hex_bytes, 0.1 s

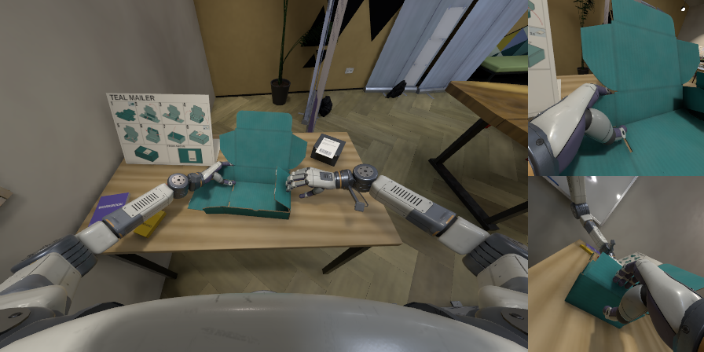R 115 535 346, -62 78 6, -78 -62 8, 51, tips 15 13 124, 21 80 125, 4 80 125, -12 81 121, -27 83 109. L -128 596 462, 78 62 5, -16 28 -95, 47, tips 15 -23 124, 21 -87 126, 4 -81 125, -13 -104 122, -28 -100 104. Base. Head 0 52. Camera 1400, 0 79 62, 100 0 0

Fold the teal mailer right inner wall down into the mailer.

7FD8067F27F38007FE7528008008008008008008008008008008008008008008007FE7E87EB8087F28098E48008008008008008008008008008008008008007F4800800800800800800
